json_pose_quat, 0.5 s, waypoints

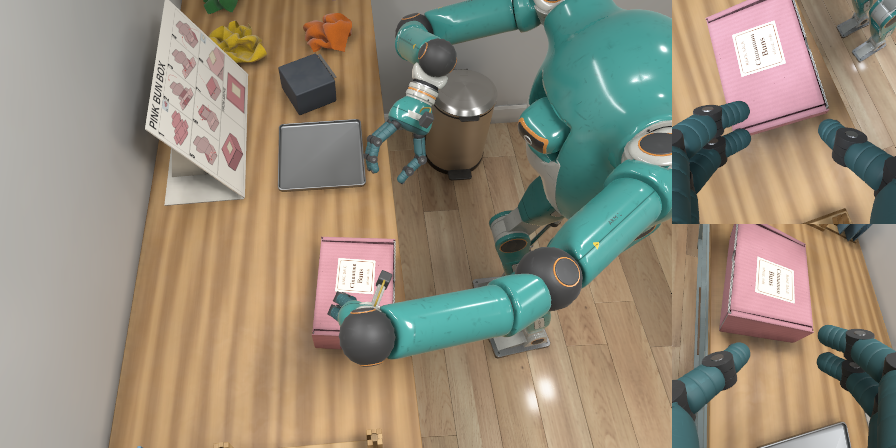R 487 70 196, 51 60 -61, 83 -17 53, 50, tips 0 -34 146, 12 33 146, -12 33 147. L 583 376 210, -8 -50 -86, -84 50 -21, 50, tips 0 34 145, 12 -33 147, -12 -33 147. Base. Camera 645 771 1115, -3 -54 -84, -99 14 -5
{"right": {"position": [0.487, 0.070, 0.196], "rotation": [0.028, -0.626, -0.644, -0.439], "gripper": 0.050, "thumb": [0.000, -0.034, 0.146], "index": [0.012, 0.033, 0.146], "middle": [-0.012, 0.033, 0.147]}, "left": {"position": [0.583, 0.376, 0.210], "rotation": [0.160, 0.454, -0.852, 0.208], "gripper": 0.050, "thumb": [0.000, 0.034, 0.145], "index": [0.012, -0.033, 0.147], "middle": [-0.012, -0.033, 0.147]}, "base": [0.000, 0.000, 0.000]}

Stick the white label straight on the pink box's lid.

{"done": true}
